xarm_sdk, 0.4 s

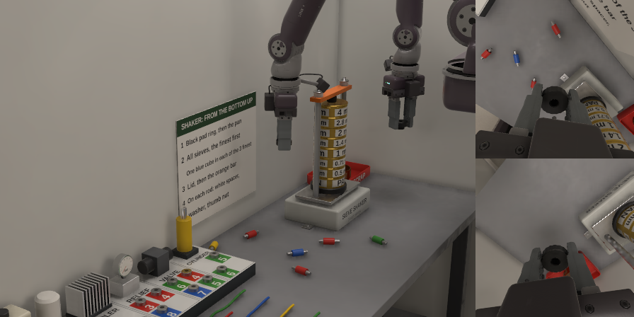R 327 -131 226, 1 0 -100, 53 85 1, 34. L 486 192 235, 2 0 -100, 54 -84 1, 34. Base. Camera -358 1722 776, 51 -80 -32, -85 -53 -1
right.set_servo_cartesian([326.6, -131.0, 225.7, 179.5, 0.4, 147.8])
right.set_gripper_position(310)
left.set_servo_cartesian([485.9, 192.0, 234.7, 179.3, -0.6, 32.7])
left.set_gripper_position(307)
base.move(0.0, 0.0, 0.0)

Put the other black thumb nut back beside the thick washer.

right.set_servo_cartesian([336.9, -125.2, 323.0, 180.1, 0.1, 159.4])
right.set_gripper_position(221)
left.set_servo_cartesian([484.7, 187.3, 336.9, 179.8, -0.3, 33.2])
left.set_gripper_position(218)
base.move(-0.1, 0.1, 0.0)
